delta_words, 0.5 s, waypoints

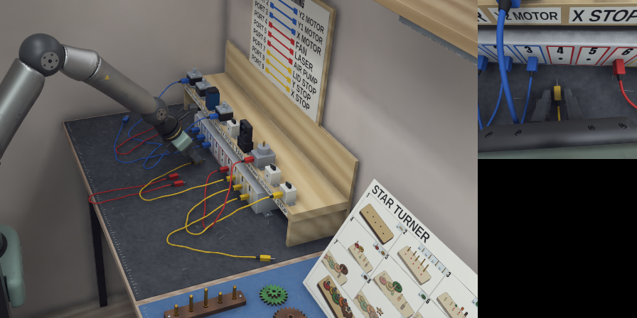R -87 997 1568, 49 82 29, 52 0 -86, 22. Camera 1025, 2 54 84, 100 -4 0

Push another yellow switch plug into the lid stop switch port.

R down 10 tipaway 0
